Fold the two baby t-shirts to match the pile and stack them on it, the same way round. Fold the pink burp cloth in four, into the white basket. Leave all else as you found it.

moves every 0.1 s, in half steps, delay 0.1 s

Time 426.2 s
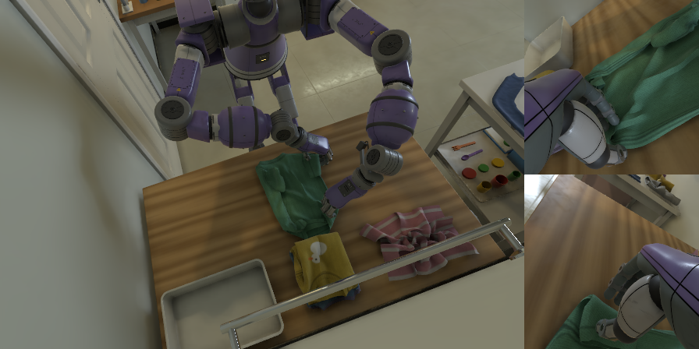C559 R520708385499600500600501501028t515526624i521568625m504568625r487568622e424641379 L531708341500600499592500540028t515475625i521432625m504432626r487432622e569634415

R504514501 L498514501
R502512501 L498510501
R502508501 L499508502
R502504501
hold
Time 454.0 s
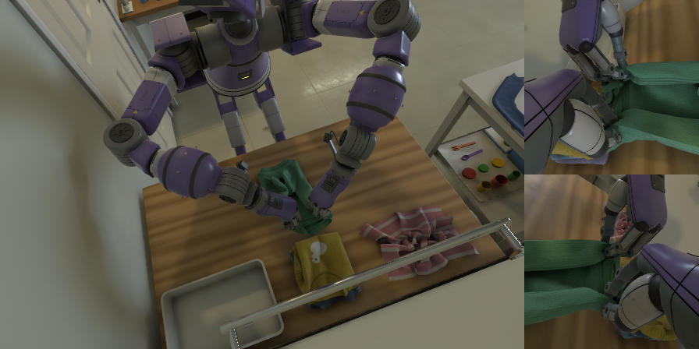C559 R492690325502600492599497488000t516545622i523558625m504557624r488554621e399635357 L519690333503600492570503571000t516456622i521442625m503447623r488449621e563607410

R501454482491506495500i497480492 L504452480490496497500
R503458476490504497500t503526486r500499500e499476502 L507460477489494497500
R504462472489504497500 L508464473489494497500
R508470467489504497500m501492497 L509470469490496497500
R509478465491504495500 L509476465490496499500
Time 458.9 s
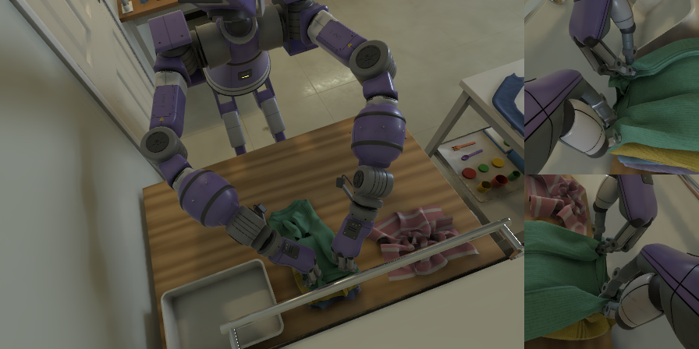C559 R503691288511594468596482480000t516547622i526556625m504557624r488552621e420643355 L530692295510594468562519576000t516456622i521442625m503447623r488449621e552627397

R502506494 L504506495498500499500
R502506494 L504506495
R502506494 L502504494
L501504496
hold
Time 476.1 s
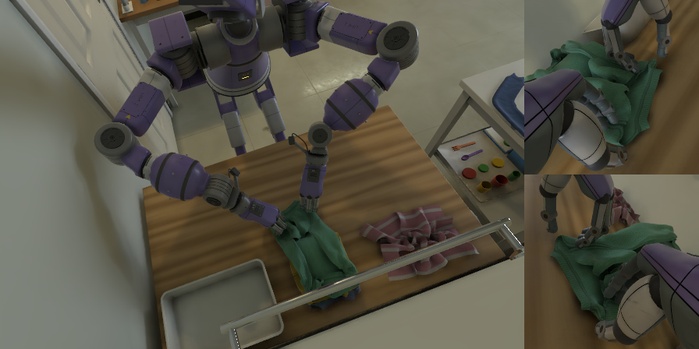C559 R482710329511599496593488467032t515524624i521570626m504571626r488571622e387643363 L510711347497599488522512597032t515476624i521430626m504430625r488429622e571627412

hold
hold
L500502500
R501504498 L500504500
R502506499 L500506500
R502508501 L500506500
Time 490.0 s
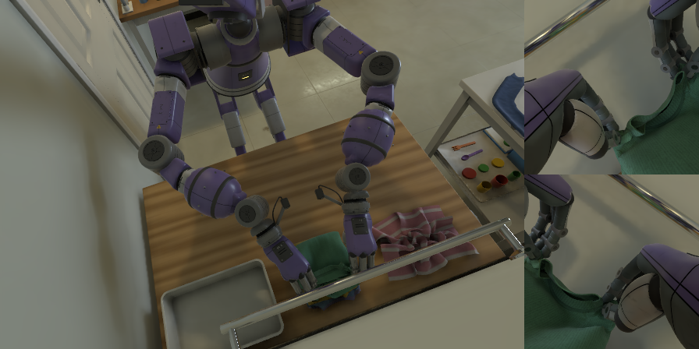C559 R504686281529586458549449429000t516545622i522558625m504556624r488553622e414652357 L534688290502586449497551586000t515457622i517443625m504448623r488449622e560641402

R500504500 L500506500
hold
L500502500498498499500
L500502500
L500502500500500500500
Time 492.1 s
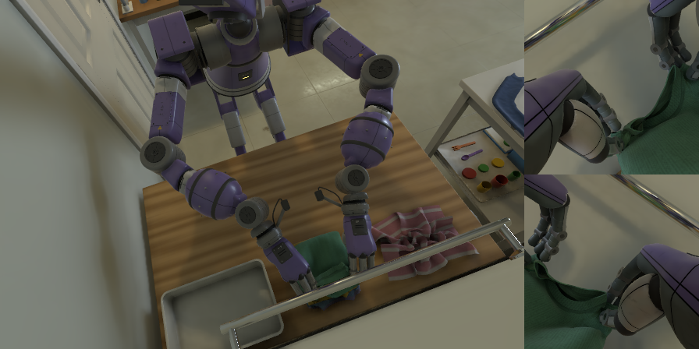C559 R504687280530585456548447430010t515535624i521560625m504560625r488560622e414653357 L534689289502585447496553585011t515466624i521441625m504440625r488440622e560643402

Rt500497500m500502500 Lt500502500i500497500
hold
Rt500501500
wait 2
R502502494498500499500 L502502494
R505504489 L502502488
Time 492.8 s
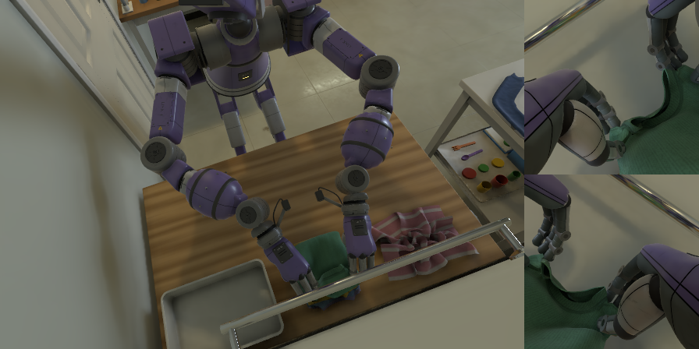C559 R505687280530585456548447430018t515530625i521563625m504563625r488563622e414654357 L534689289502585447497553585017t515469624i521437625m504437625r488437622e560643402

R507504483499500498500 L503504482498498501500
R510504482499498498500r500501500 L504504480r500499500
R507504483496498499500 L503502482496500499500e483502487
R506500487496500499500t500499500i500501500m500501500r500501500 L505498485496500499500t500501500i500499500
R502494494495500496500 L502492492494500500500
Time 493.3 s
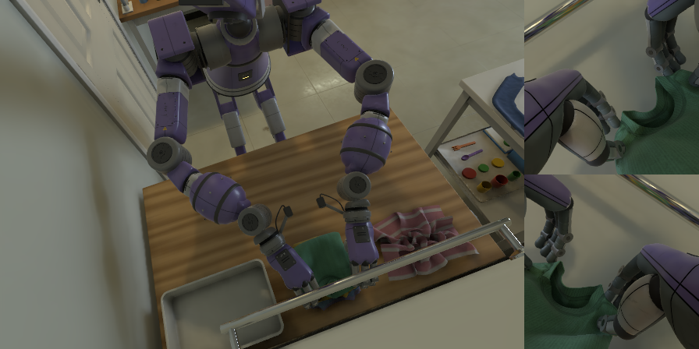C559 R507688276531583454548445432018t515530625i521563625m504563625r487564622e418654357 L535690284502584445497555583017t515469624i521437625m504437625r488436622e556644400

R498484499495498496500r500501500 L501484502494502500500m500499500r500499500
R494480505497498497500 L502476507t500501500i500499500
R496476507497498497500t500499500i500501500m500501500r500501500 L500474508496502501500m500499500
R493480508498496499500 L501478511498504501500m500499500
R493482508r500501500 L502482513t500501500i500499500r500499500
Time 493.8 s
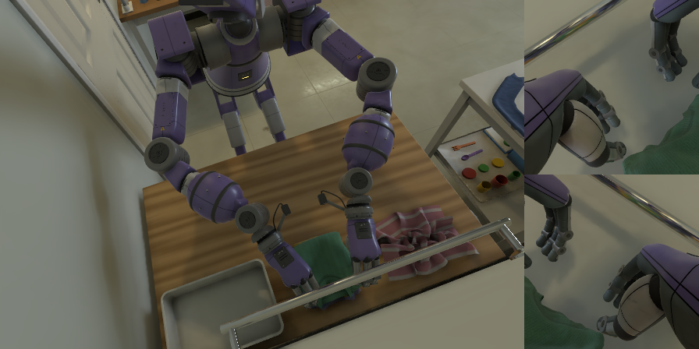C559 R506683276534581452547441434020t515529625i521564625m504564625r487565622e417655357 L535684285501581441497559581020t515471624i521436625m504436625r488435622e558644401

R495484511500496500500e484484497 L500482513500504500500
R493486515500496500500t500499500i500501500m500501500r500501500e480484498 L499484516500504500500t500501500m500499500
R491486516500496500500 L499484518502504501500
R492486519502496501500 L498486520502504499500t500501500i500499500r500499500
R490488518502496501500 L497486522502506499500
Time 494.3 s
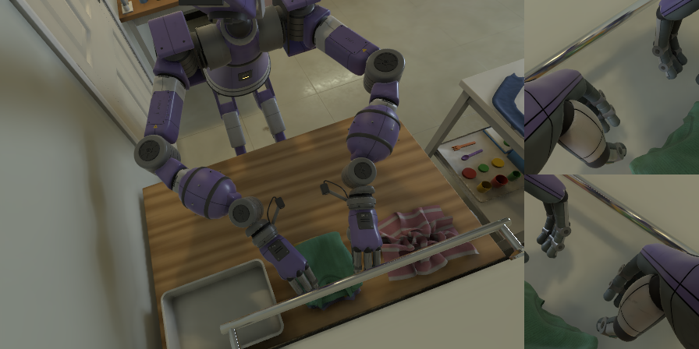C559 R504679280536581453550441436023t515528625i521566625m504566625r487566622e410651357 L535680290499581442501558581022t515472624i521435625m504434625r488434622e564639405

R492490520502494501500 L499488523502506501500m500499500
R492492520504494501500 L497490522502504501500
R492492520503494503500 L497494522504504501500
R493496517 L499494516
R497498511502498501500 L501496511502502499500
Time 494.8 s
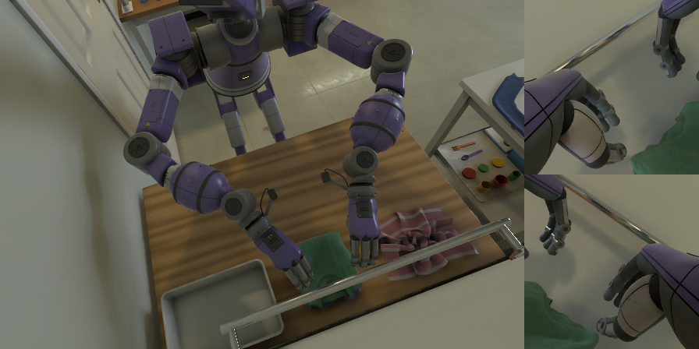C559 R502677285537582456553443437023t515528625i521566625m504566625r487566622e406648357 L534677295497583444504556582023t515472624i521434625m504433625r487433622e568636408

R498498506 L498500506
L499500502
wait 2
B500501500
B499505500
B498511500
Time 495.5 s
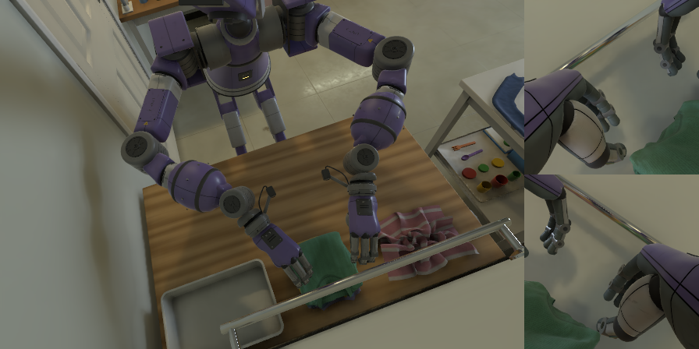C559 R502676286537583457554444437023t515528625i521566625m504566625r487566622e405648358 L534677296497583444505556583024t515472624i521434625m504433625r487433622e569635410

B498517500
B497522500
B496526500
B496529500
B496532500
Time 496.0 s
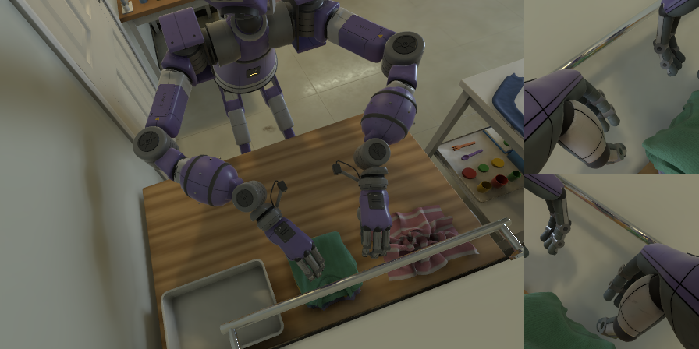C559 R511676291537583457554444437023t515528625i521566625m504566625r487566622e416648363 L544677301497583444505556583024t515472624i521434625m504433625r487433622e580635415

B495535500
B495537500
B495537500
B495536500
B495535500
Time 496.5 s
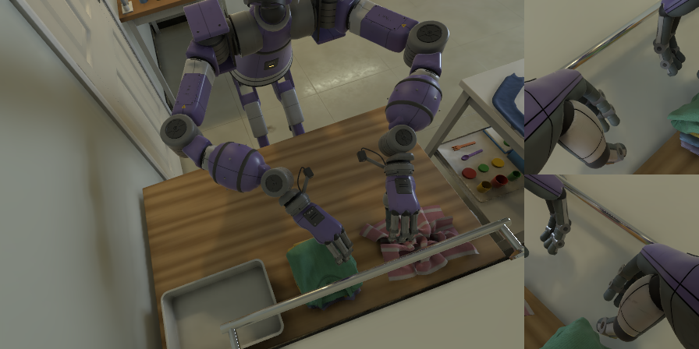C559 R527676299537583457554444437023t515528625i521566625m504566625r487566622e430648370 L560677309497583444504556583024t515472624i521434625m504433625r487433622e594635422

B495533500
B495530500
B496526500
B497522500
B498517500
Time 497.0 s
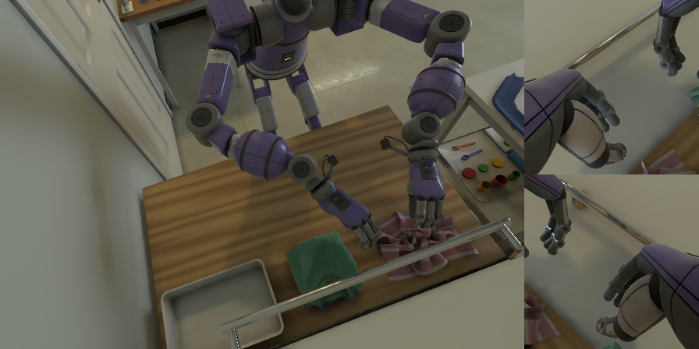C559 R542676307537583457554444437023t515528625i521566625m504566625r487566622e445648378 L575677317497583444504556583024t515472624i521434625m504433625r487433622e609635430

B499511500
B499506500
hold
hold
hold
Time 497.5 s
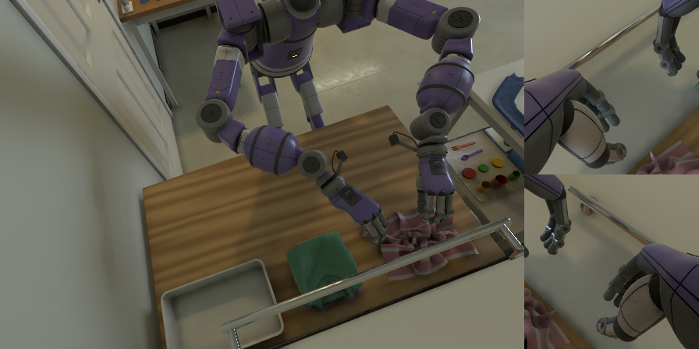C559 R547676309537583457554444437023t515528625i521566625m504566625r487566622e450648380 L580677319497583444504556583024t515472624i521434625m504433625r487433622e614635432

hold
L502500501t500501500
R501502504501500502500t500499500i500501500m500501500r500501500 L506502506502498501500
R503506509505502504500t500498500i500502500m500502500r500502500 L513506512506496500500t500502500i500499500m500499500r500499500
R506512516508502507500 L523510520511494499500
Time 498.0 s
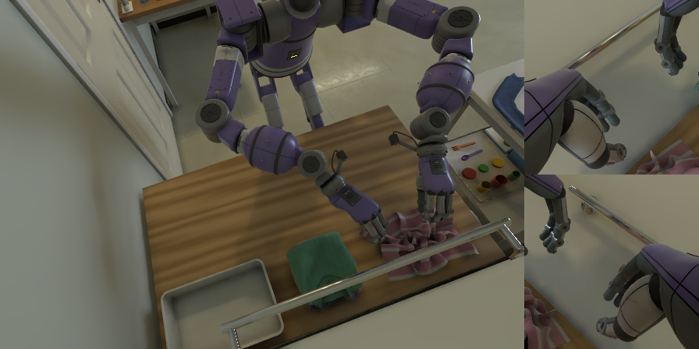C559 R547677310535584458554445436025t515527625i521567625m504567625r487567622e450647380 L581678320497584446503554584025t514473624i521434625m504433625r487433622e615634433

R508518521512504510500i500502500m500502500r500502500 L532516524515492498500i500498500m500498500r500498500
R508522521515504513500 L537520528517492499500
R510526524517504513500t501498500i500501500r500501500 L541524531521490500500t501501500i500498500r500498500
R510528524517506513500r500501500 L541528531523490501500m500499500
R508532521519506514500i500501500m500501500r500501500 L539532529523490501500t500502500m500499500e499468502
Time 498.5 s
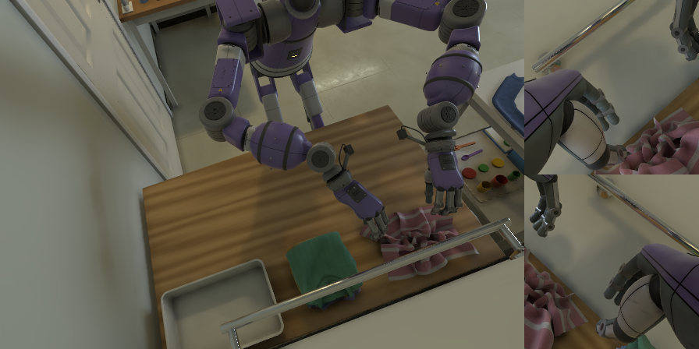C559 R549683316526591467556458429028t515525625i521569625m504569625r487569622e453645379 L590683328501591458497542591028t515475624i521431625m504431625r487431622e617630436

R507534517519506514500t500499500 L538534526523492501500e498470501
R508534515519506514500i500501500m500501500r500501500 L538534526525492501500i500499500m500499500r500499500
R508538515519506514500 L534538525525492501500
R507540512521508515500 L533542522525492501500e495500494
R506538508519506512500 L530542519523494501500e498516493
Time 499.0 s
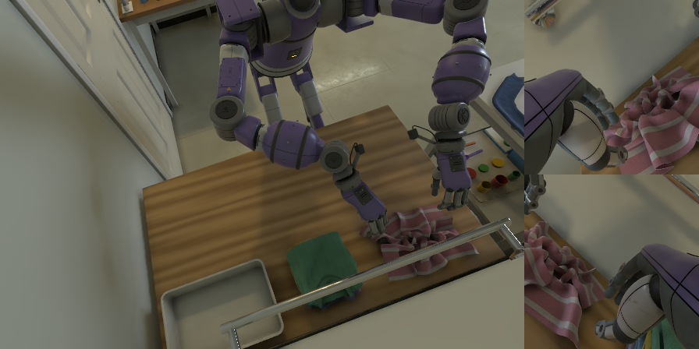C559 R550694321511598484556481419031t515524625i521570625m504570625r487570622e462644378 L600694336502598481489519597031t515476624i521430625m504430625r487429622e617624436

R505532506515506511500t500499500m500501500 L524538516520494502500
R503526505512504508500 L517528512514496502500
R503520503509502505500 L510522507510498501500
R502510501505502504500 L507512504
hold
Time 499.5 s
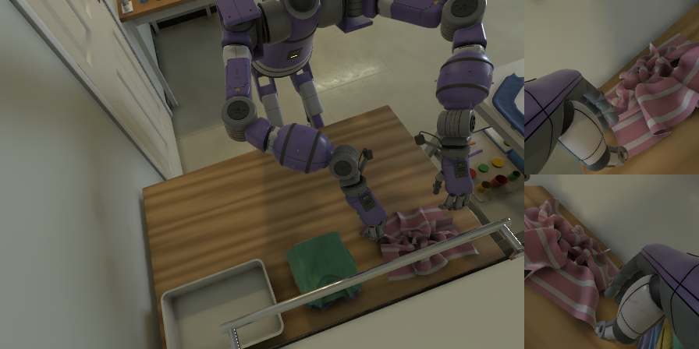C559 R551700322504600495554493416032t515523625i521570625m504571625r487570622e468645378 L604701339501600493486507599031t515476624i521430625m504430625r487429622e616627435

hold
R498500499
hold
hold
R502504501500494500500 L501504496502500501500
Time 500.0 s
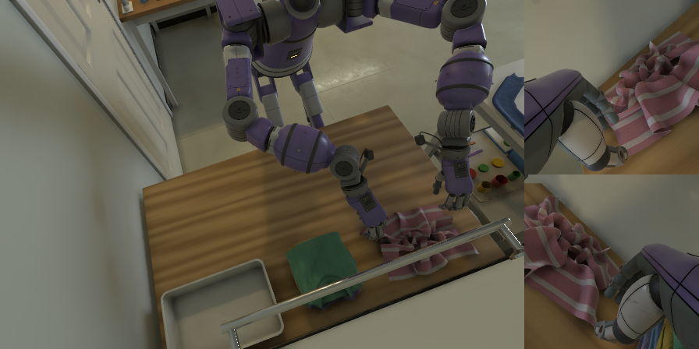C559 R551700322503600494554493416032t515523625i521570625m504571625r487570622e468645378 L604701339501600493486507599031t515476624i521430625m504430625r487429622e616627435

R502508499500488500500e500500500 L502508494t500501500i500499500m500499500r500499500
R504512499500482500500 L500514492502500501500
R506516500500478500500 L500518492
R506522500502476501500 L500522492502498501500t500501500
R505524497502476501500 L501524490
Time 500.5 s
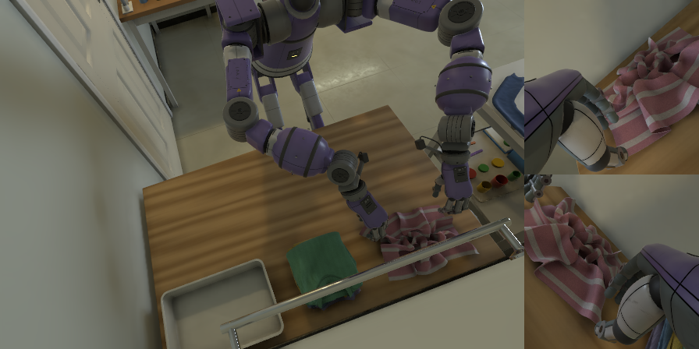C559 R552703322504600495565494424032t515523625i521570625m504571625r487570622e468646378 L605704338501600494485506599033t515477624i521429625m504429625r487428622e615629433

R504526499500482500500 L500524492
R502526501500488500500 L501522496500500500500
R499524502 L500520500
R500522500500496500500 L500518500
R500518500 L501514498
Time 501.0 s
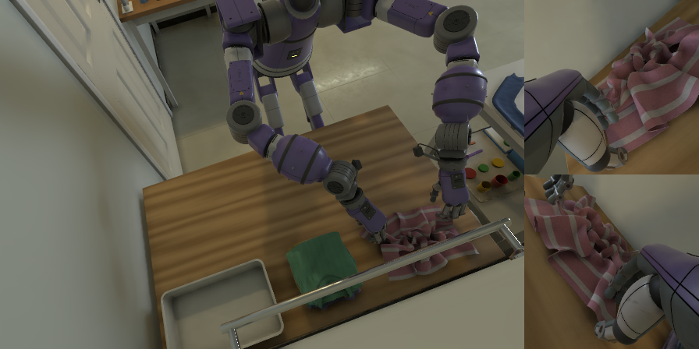C559 R552709322504600496574495433032t515523625i521570625m504571625r487570622e470650379 L605710337501600495485505599033t515477624i521429625m504429625r487428622e613633431

R500512500 L501510498
L500506500
R500502500
hold
hold
R500502500
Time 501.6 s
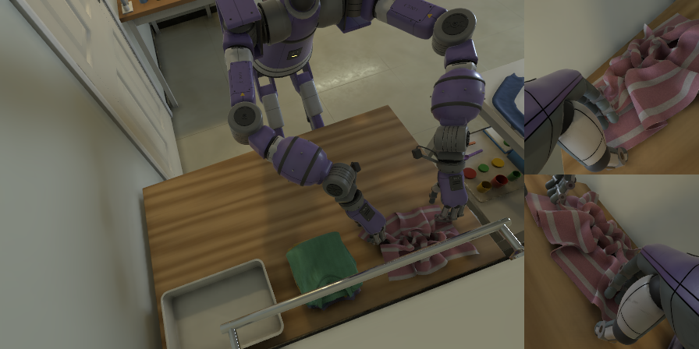C559 R552712322504600496575495434032t515523625i521570625m504571625r487570622e470651379 L605712336501600495485505599033t515477624i521429625m504429625r487428622e612635431

R500504500 L500502500500502500500
R500506500 L502506501
R500506500 L502508501
R500506500 L500506500
R500506500 L498506499
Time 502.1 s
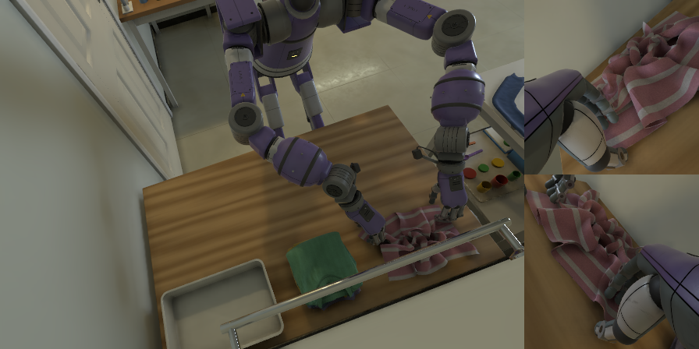C559 R552713322504600496575494434032t515523625i521570625m504571625r487570622e470652380 L605713336501600495486505599033t515477624i521429625m504429625r487428622e612635431

R500508500 L500508500
L500510500
hold
Lt501500501
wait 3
R502508499504500501500 L500510500502500499500t502501500
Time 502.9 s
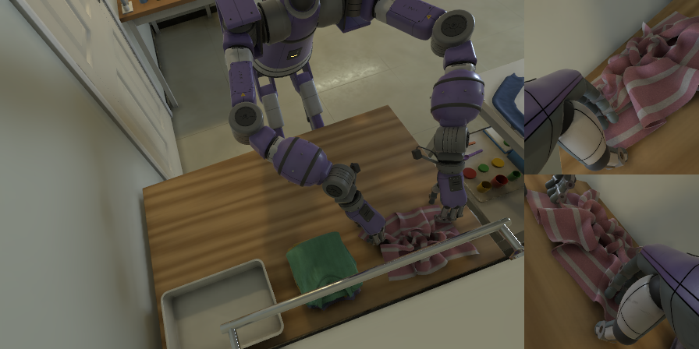C559 R552713322504600496575495434032t515523624i521570625m504571625r487570622e471652380 L605713336501600495486505599033t514477625i521429625m504429625r487428622e612636430

R502508499506500506500 L501510498508500500500
hold
R501508498501500502500t501500500 L500508500504500501500
Rm501500500 L499508502m500499500
R500508500 L500510500
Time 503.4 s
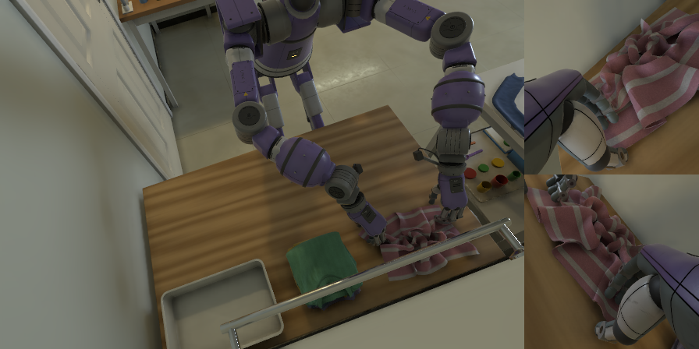C559 R553713322501600499575499433032t515523624i521570625m504570625r487570622e473652380 L605713336500600499486501599034t515478624i521429625m504429625r487428622e611636429

Rt500503499i500499500m500499500r500496500 Lt500498500i500501500m500501500r500505500
R500510500t501508498i500496499m500498499r500494500 Lt500492499i500504500m500502500r500506500
Rt501515497i500492498m500496499 Lt501484496i499508498m500504499
Rt502524493i500487496m500494498 L500512500t502473492i499514496m500507498
R500508500t502525491i499486496m500493498 L500510500t502477492i499514496m500508498r500502500
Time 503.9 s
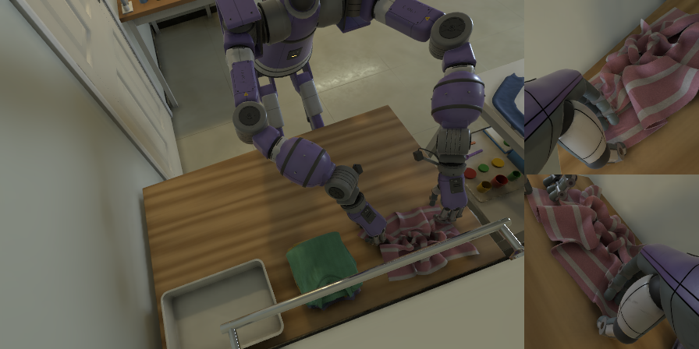C559 R553714322501600499575498433018t516533622i521564624m504568624r487565622e473652380 L605713336500600499486501599019t516467622i521434624m504432624r487434622e611636429

Rt501512496i500493498m500495499r500498500 Lt500493498i500505499m500504500r500503500
R500506500t500497502i500500501m500499501r500497500 L499508502t499508504i500498502m500500502r500504500
R500508500t500493504i500501502m500501502r500496500 Lt499511504i501497502r500504500
Rt499491504i500502502 L499510502t499510504r500503500
Rm500501502r500497500 Lm500499501r500503500
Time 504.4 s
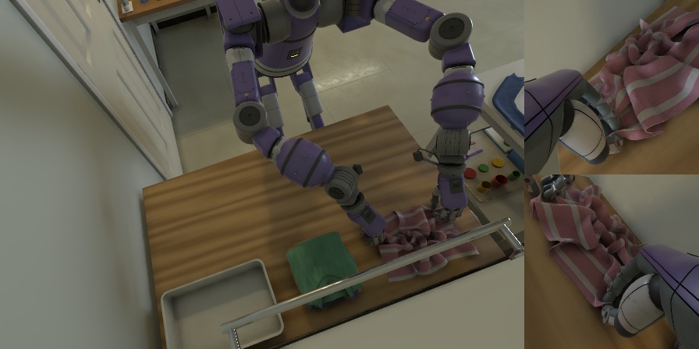C559 R553714322502600499575498433004t516541621i521558623m504562623r487561622e473652380 L605714336500600498486502599009t516463622i521441624m504437624r487439622e611637429

Rt500495501i500503501 Lt500503501i500497501m500499501r500501500
R500512500t500493502i500505502m500503502r500502500 L500512500t500506501i500495501m500498501r500497500
Rt499491502i500507502m500504502r500506500 Lt499508502i500494502m500496502r500493500
R500510500t499490503i500508502m500505502r500507500 Lt499508502i500494502r500493500
Rt499490502i501508501 Lt499508502i500494502m500495502
Rt500490502i501507501m500505501 Lt500508501i500494501
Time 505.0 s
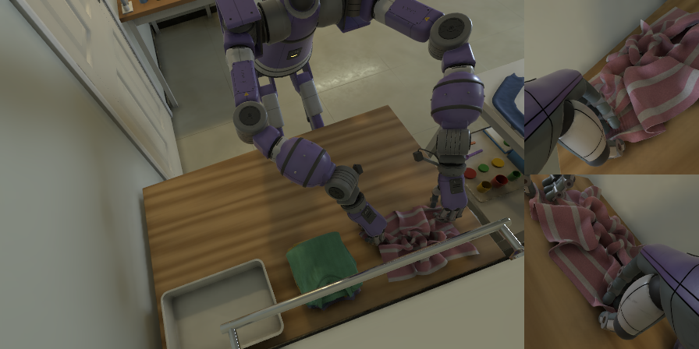C559 R553713322502600499575498433013t515534623i520561625m504563624r487564622e474652380 L605713336500600498486502599016t515468623i521438625m504436625r487435622e610637429

Rt500490502i501506501m500504501 L501512502t500508501i500493501m500496501
Rt500490502 Lt500508501m500496501
R498512501t500499500i500501500m500501500r500496500 Lt500505501i500497501m500498501r500501500
R498512501t500505499i500496499m500498500r500495500 L500512500
Rt501512497i499492498m500496499 Lt500501500i500499500r500504500
